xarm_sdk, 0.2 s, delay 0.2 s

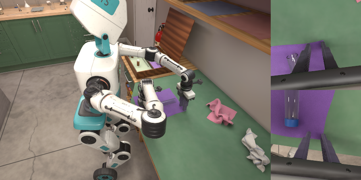R 291 -145 26, 0 -1 -100, 30 -96 1, 30. L 547 -64 20, 8 3 -100, 30 -95 0, 30. Base. Camera 215 -790 812, 2 75 -66, 100 -4 -1
right.set_servo_cartesian([291.0, -144.8, 25.5, 179.7, 0.0, 17.2])
right.set_gripper_position(196)
left.set_servo_cartesian([547.2, -63.5, 20.0, -179.8, -5.0, 17.4])
left.set_gripper_position(196)
base.move(0.0, 0.0, 0.0)

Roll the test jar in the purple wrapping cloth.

right.set_servo_cartesian([291.1, -145.1, 19.1, 179.8, 0.0, 17.1])
left.set_servo_cartesian([547.0, -63.2, 19.2, -179.9, -5.0, 17.4])
base.move(-0.1, 0.0, 0.0)
